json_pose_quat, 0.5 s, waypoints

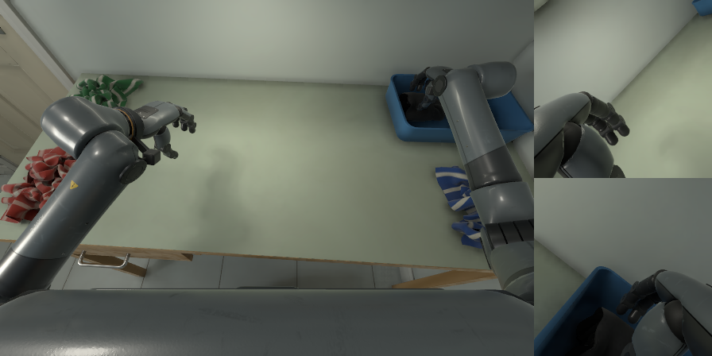R 690 -455 859, 20 -1 -98, 98 -5 20, 53, tips 17 12 123, 27 81 125, 6 81 125, -16 82 121. L 468 198 932, 15 -6 -99, -93 34 -16, 54, tips 17 -11 123, 27 -82 125, 6 -82 124, -16 -82 121. Base. Head 0 60. Camera 117 0 1369, 50 0 -87, 0 -100 0
{"right": {"position": [0.690, -0.455, 0.859], "rotation": [0.075, 0.721, 0.685, 0.069], "gripper": 0.053, "thumb": [0.017, 0.012, 0.123], "index": [0.027, 0.081, 0.125], "middle": [0.006, 0.081, 0.125], "ring": [-0.016, 0.082, 0.121]}, "left": {"position": [0.468, 0.198, 0.932], "rotation": [0.045, -0.570, 0.818, -0.069], "gripper": 0.054, "thumb": [0.017, -0.011, 0.123], "index": [0.027, -0.082, 0.125], "middle": [0.006, -0.082, 0.124], "ring": [-0.016, -0.082, 0.121]}, "base": [0.000, 0.000, 0.000], "head": [0.000, 1.051]}

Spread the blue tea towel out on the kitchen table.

{"right": {"position": [0.661, -0.447, 0.918], "rotation": [0.103, 0.709, 0.691, 0.100], "gripper": 0.052, "index": [0.026, 0.081, 0.125], "middle": [0.006, 0.082, 0.124], "ring": [-0.015, 0.082, 0.120]}, "left": {"position": [0.467, 0.198, 0.932], "index": [0.026, -0.082, 0.124], "middle": [0.006, -0.081, 0.124]}, "head": [0.000, 1.050]}
